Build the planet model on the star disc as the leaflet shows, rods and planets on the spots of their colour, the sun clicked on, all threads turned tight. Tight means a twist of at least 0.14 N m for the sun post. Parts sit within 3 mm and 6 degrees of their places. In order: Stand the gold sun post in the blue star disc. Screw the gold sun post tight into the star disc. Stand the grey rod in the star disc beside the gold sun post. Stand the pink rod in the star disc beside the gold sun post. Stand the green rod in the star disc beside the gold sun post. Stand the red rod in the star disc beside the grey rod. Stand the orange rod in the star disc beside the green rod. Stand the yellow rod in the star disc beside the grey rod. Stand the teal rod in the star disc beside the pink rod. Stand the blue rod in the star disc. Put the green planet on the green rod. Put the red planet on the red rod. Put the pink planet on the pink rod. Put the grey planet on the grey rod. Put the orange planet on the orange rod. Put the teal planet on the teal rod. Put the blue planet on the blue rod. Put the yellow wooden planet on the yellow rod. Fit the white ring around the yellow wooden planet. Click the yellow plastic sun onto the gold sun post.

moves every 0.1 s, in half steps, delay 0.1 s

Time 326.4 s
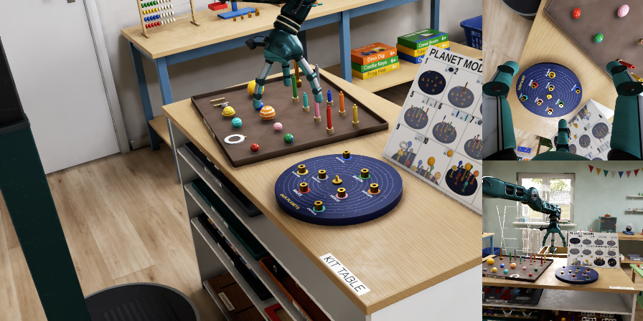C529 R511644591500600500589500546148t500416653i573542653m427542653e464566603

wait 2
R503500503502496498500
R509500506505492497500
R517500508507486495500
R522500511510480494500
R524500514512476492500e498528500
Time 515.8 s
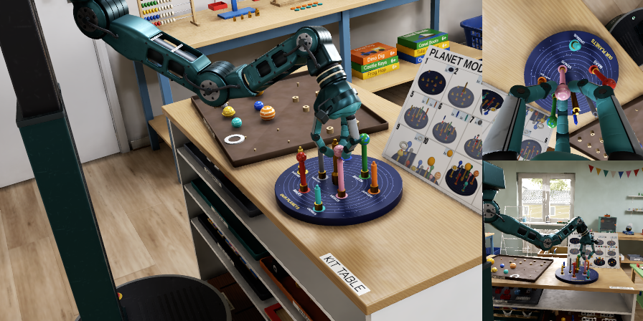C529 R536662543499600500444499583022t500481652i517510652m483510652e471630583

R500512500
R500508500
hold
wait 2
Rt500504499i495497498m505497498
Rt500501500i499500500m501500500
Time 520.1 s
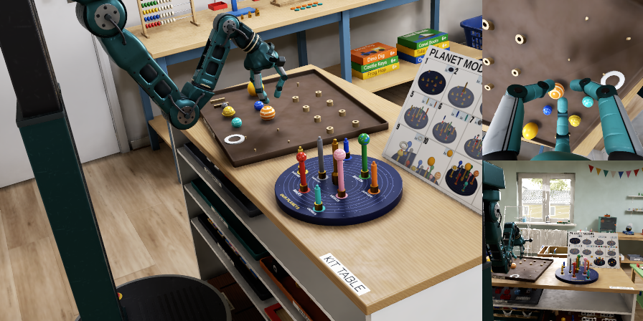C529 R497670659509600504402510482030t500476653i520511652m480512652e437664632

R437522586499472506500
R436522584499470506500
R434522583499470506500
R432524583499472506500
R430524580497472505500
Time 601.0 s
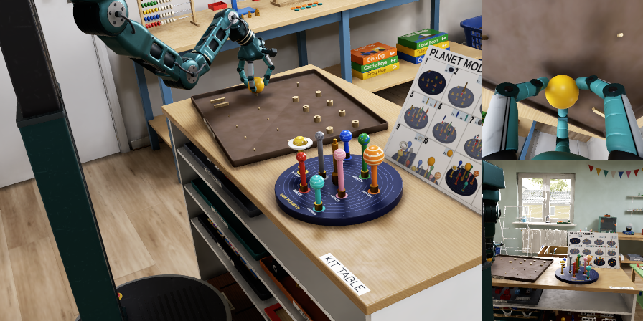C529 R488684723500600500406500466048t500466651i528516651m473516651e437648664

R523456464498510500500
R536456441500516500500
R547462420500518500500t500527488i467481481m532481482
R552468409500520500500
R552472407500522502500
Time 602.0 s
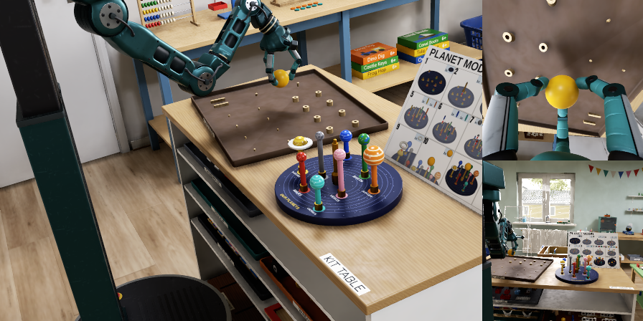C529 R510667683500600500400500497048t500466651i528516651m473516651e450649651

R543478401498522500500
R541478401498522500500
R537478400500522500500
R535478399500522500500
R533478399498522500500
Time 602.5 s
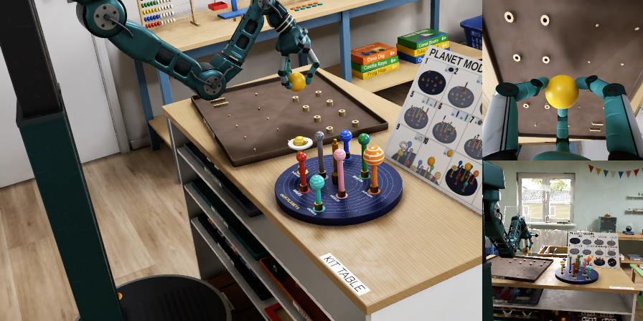C529 R521662657500600501402500518048t500466651i528516651m473516651e458648640

R531478398498522500500
R529478398498522500500
R526478397500522500500
R522478396500520502500
R520478394500520502500
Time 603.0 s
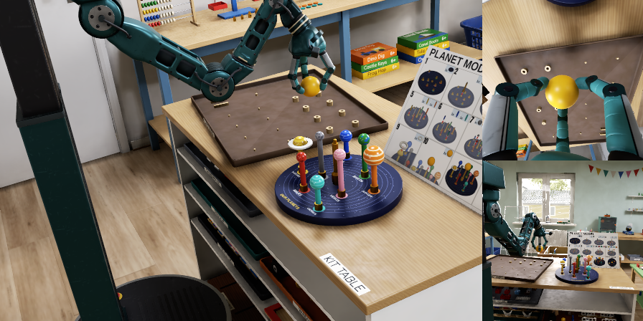C529 R528656630500600500407500537048t500466651i528516651m473516651e465645628

R520478394498522500500
R516480395498522500500
R514478394498522500500t500528487i466479479
R512478394500522500500i466479479
R510478394500522498500i466479479
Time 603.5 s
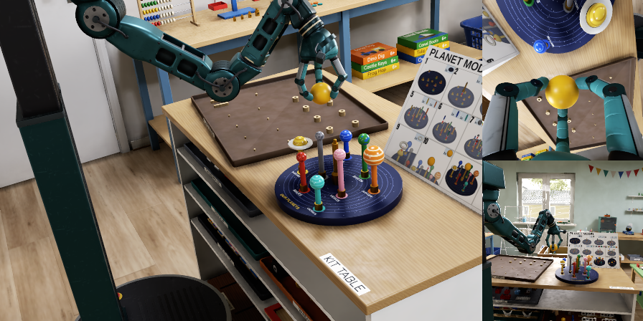C529 R533650602499600500416499555048t500466651i528516651m473516651e471640614

R508478393498522498500i466479479
R506478395498522500500i466479479
R505478397498522500500i466479479
R503478396500522500500i466479479
R503480406500520500500i466479479
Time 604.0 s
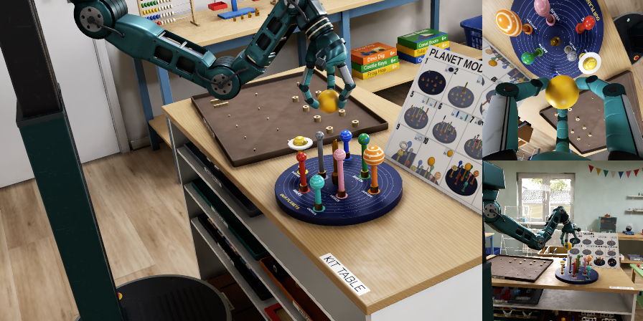C529 R535645573500600500429500571048t500467651i528516651m473516651e475632599

R502482420498516500500i466479479
R500488445498510500500i466479479
R499492467498506500500i466479479
Ri466479479
R500498498i466479479
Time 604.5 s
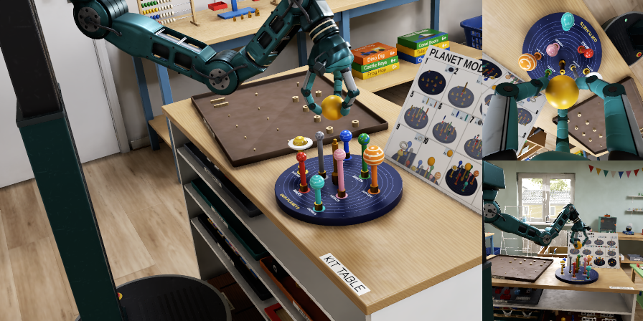C529 R535641557499600500437500578048t500467651i528516651m473516651e476625589

R500500500i466479479
Ri466479479
Ri466479479
Ri466479479
Ri466479479
Ri466479479
Ri467478479
R500502500i467478479
R500512502i467478479
R500524502i466478479
R500538502i466478479
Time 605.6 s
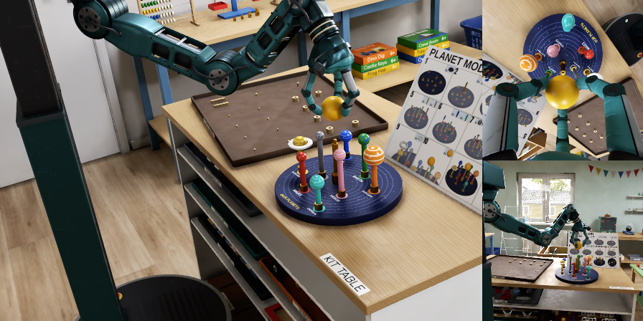C529 R535642557500600499437500578048t500467651i528516651m473516651e476626589

R500548502i467478479
R500546502i467478479
R500534502i467478479
R500522502i467478479
R500516502i467478479
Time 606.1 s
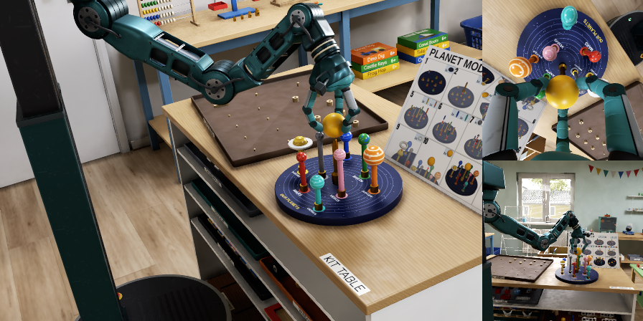C529 R535653558499600499437500578048t500467651i528516651m473516651e473632590

R500514500i467478479
R500516500i467478479
R500518502i466478479
R500518502i466478479
R500524502i466478479
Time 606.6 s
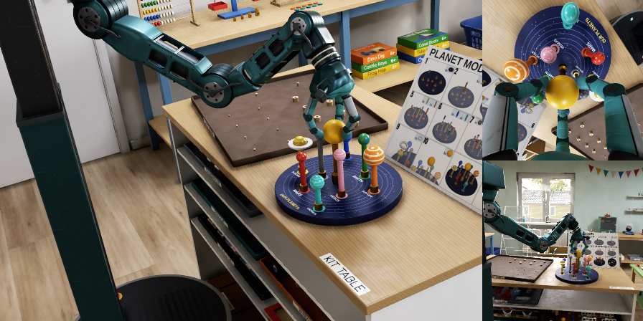C529 R535656558500600499437501578048t500467651i528516651m473516651e471634590

R500530500i466478479
R500534500i466478479
R500538502m534480480
R502540502
R502538502
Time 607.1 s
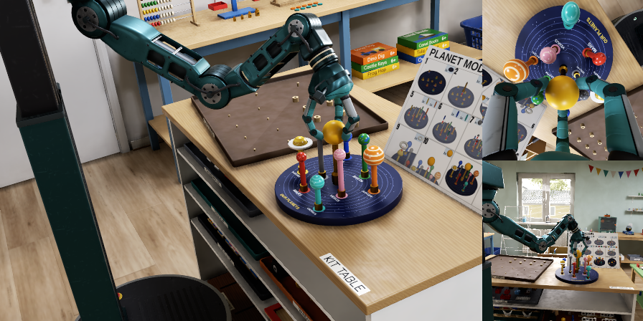C529 R535657558502600498437503578048t500467650i528516651m473516650e471635591

R502526500
R502512500
R502502500
R500494502
R500492502502500500500
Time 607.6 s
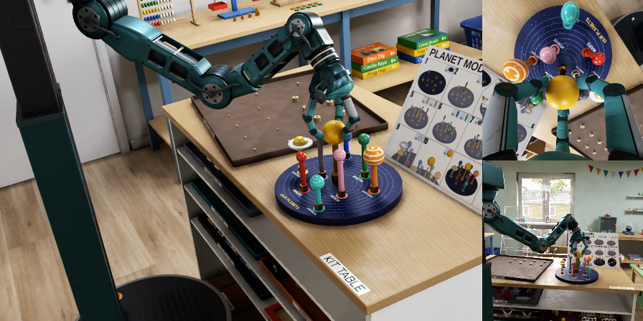C529 R535657558500600499437501578048t500467650i528516651m473516651e471635590

hold
R500492502
hold
Rt500523492i471483485m528484485
Rt500509498i488493496m512493496
Rt500499500i500500501m500500501
Ri501500500m499500500
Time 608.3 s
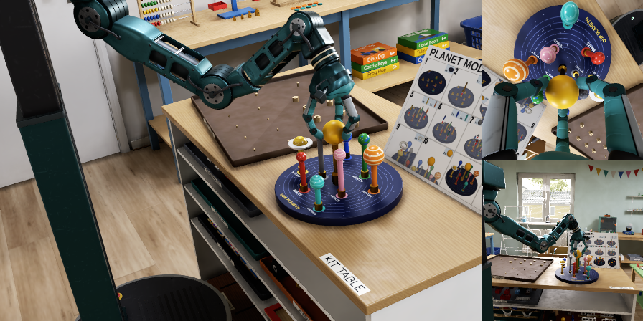C529 R535657558500600499437501578049t500466651i528516652m472516651e471635590

Rt500499499i501500499m499501499
Rt500499500i501500499m499501499
Rt500497500i501501499m498501500
Rm498501500
Rt500499500
Ri503502500m496502500
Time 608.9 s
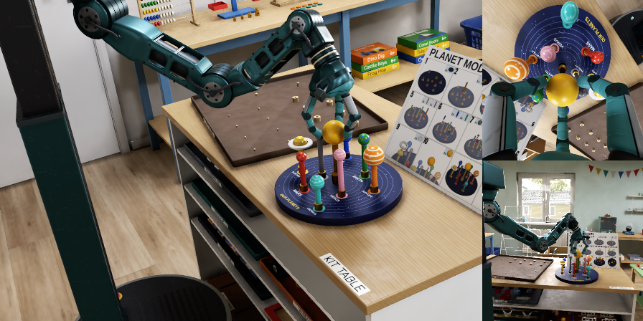C529 R535656558500600500437500578057t500461651i531518652m469518651e471634590

R500500500t500499501i503502501m496502501
R500490500t500498501i503502501
R500474500m498501501
R500448500500502500500t500499501
R498426502t500497501i502501500m497502500
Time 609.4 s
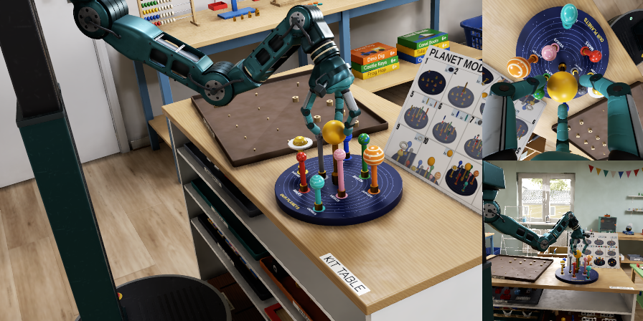C529 R535652558500600500437500578063t500460652i535520652m466520652e472633590

R493412503500502500500t500492501i507504500m493504500
R489410502500504500500t500488500i511506500m489506500
R491426502
R493448503
R496470501502502502500t500498500
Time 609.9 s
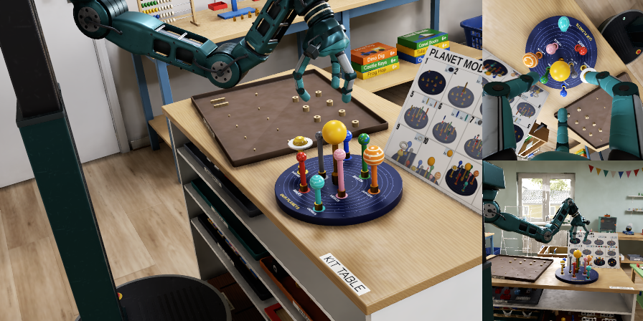C529 R533631558500600500439500580087t500448652i545526653m455526653e478621588

R498484500
R500494500
R500498500
hold
hold
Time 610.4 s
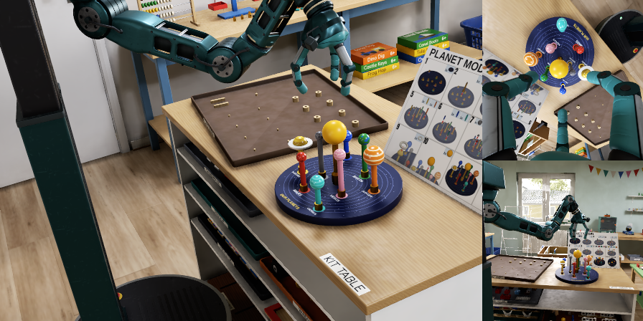C529 R533628558499600500440499580089t500447653i546526652m454526652e479618588

hold
hold
hold
hold
hold
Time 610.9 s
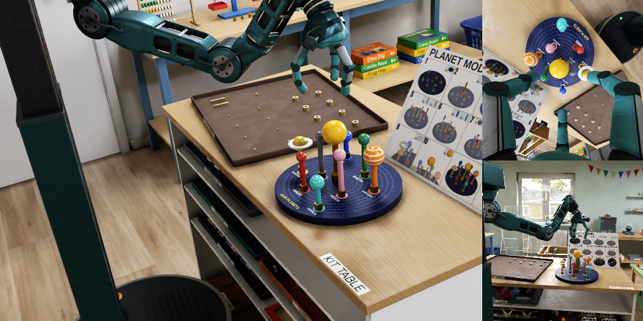C529 R533628558499600500440499580089t500447653i546526652m454526652e479618587

hold
hold
hold
hold
hold
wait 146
done
